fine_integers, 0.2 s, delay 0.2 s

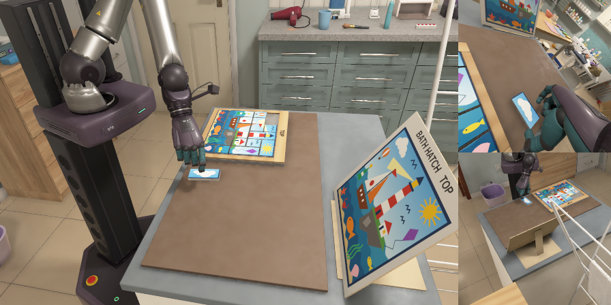R 399 42 45, -2 0 -100, 80 -60 -2, 37, tips 15 11 114, 15 83 114, 6 43 74, -10 40 66, -21 39 60. Camera 883 -477 579, -48 66 -58, 83 55 -5
39864,4206,4450,-28019,-13977,288,3743,1482,1087,11360,1529,8321,11398,637,4340,7397,-981,3988,6598,-2111,3866,5977

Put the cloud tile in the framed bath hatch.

41549,4182,2881,-30735,-6669,14,3723,1476,1080,11359,1526,8325,11401,639,4355,7366,-985,3987,6585,-2085,3860,5984
